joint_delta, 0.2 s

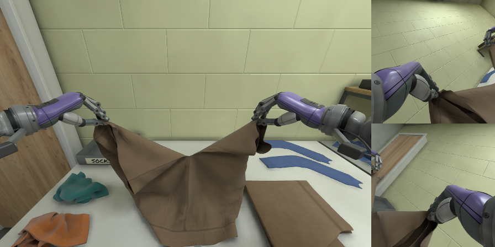R joints 63 60 -11 117 78 -38 0, 570 -209 1140, 62 43 -66, 54 38 75, 0, tips 16 39 125, 22 53 126, 9 55 127, -12 47 121. L joints 111 82 -74 113 114 -12 -22, 572 240 1139, 62 -44 -66, -54 38 -76, 0, tips 14 -38 125, 21 -50 125, 3 -49 127, -12 -47 122. Torso joints 390. Base. Head 0 25. Camera 191 0 1303, 91 0 -42, 0 -100 0

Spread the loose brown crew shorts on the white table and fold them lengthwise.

R510473471460504507454500t504542476i497475487m496485492r500500500 L495469475459565510413500t507458477i497524487m503515492r500500500 B500500500 E500501
